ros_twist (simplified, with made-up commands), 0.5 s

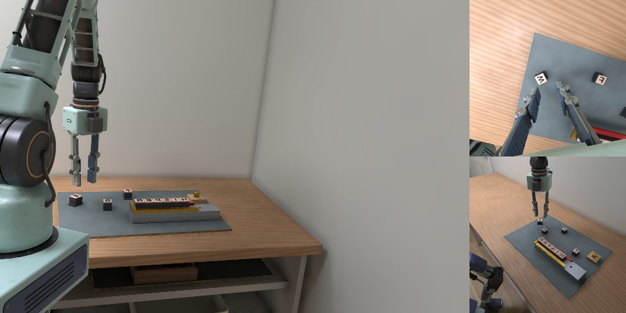R 480 139 89, 0 -2 -100, 92 -39 1, 34. Camera -541 -471 482, 95 20 -25, 23 -96 12

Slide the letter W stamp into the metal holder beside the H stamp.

twist: {linear: {x: -0.009, y: 0.040, z: -0.044}, angular: {x: 0.01, y: -0.01, z: 0.31}}
gripper: {position: 0.034}
